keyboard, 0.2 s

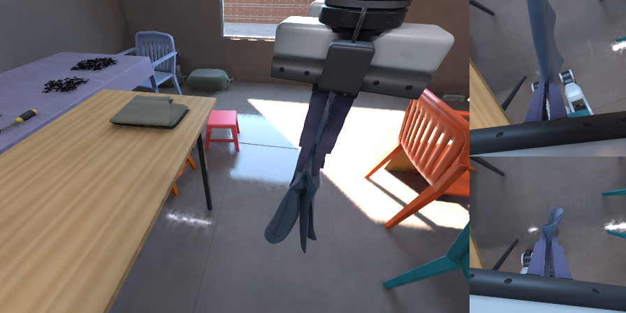R 185 197 383, 0 100 0, 91 0 -41, 8. L 105 196 205, 0 100 0, 91 0 -41, 7. Base. Head 11 42. Camera 508, 0 67 74, 100 0 0

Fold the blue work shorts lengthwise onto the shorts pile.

R> x2 L> r1 x2 B 37 0 0.0
